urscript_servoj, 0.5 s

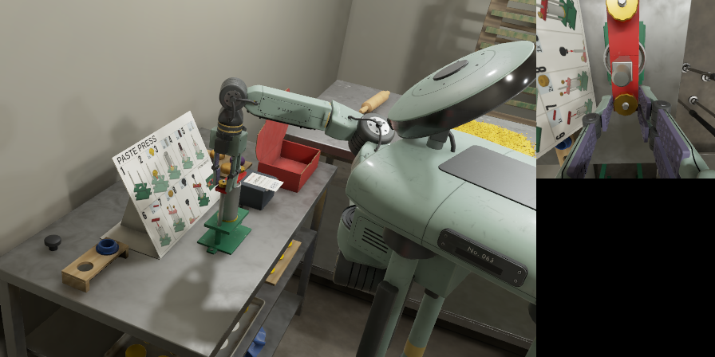R joints 61 114 -77 100 -64 97 115, 693 -49 994, 0 0 -100, -95 -31 0, 33. Torso joints 608. Base. Camera -137 836 1654, 54 -70 -46, -74 -66 13
servoj([1.0713, 1.9920, -1.3522, 1.7504, -1.1163, 1.6911, 2.0090])
rq_move(185)
set_torso([0.608])
set_base([0.000, 0.000, 0.0000])

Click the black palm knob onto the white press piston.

servoj([1.0635, 2.0018, -1.3232, 1.7236, -1.1035, 1.7263, 2.0024])
rq_move(176)
set_torso([0.609])
set_base([0.000, 0.000, -0.0001])
